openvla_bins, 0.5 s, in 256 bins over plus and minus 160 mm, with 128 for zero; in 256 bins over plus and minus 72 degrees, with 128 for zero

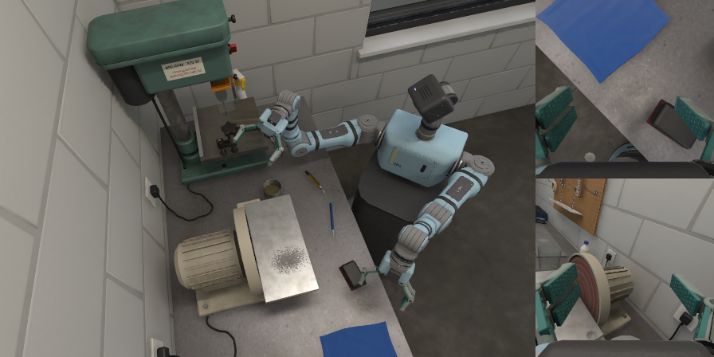R -46 -82 1006, -50 76 -41, -84 -54 4, 112. L 347 355 1020, -20 83 52, -85 -41 33, 120. Camera 1178, -7 -54 -84

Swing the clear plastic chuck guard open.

136 53 177 119 149 152 171 128 128 128 128 128 128 255
